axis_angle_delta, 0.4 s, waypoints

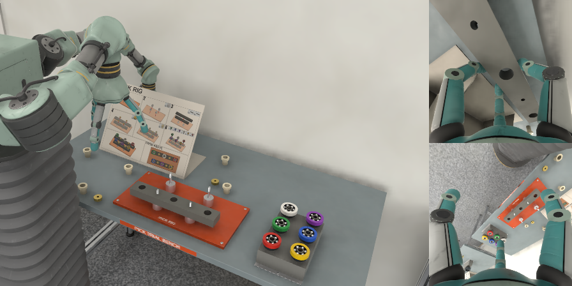R 382 16 446, 0 0 -100, 0 100 0, 142, tips 0 -82 147, 71 41 147, -71 41 147. L 142 764 59, 0 -1 -100, 18 98 -1, 54, tips 0 42 147, 26 -19 145, -26 -19 145. Base. Camera 856 -789 971, -21 83 -52, 96 28 6

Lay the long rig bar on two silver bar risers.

right position: 0.0 -0.1 0.0; rotation: 0.91 0.41 -0.08 0.1
left position: 8.3 0.5 7.9; rotation: -0.12 0.07 -0.99 0.5; gripper: 3.8; thumb: 0.0 -2.1 -0.5; index: -1.2 1.1 -0.5; middle: 1.2 1.1 -0.5
base: 0.0 0.0 0.0
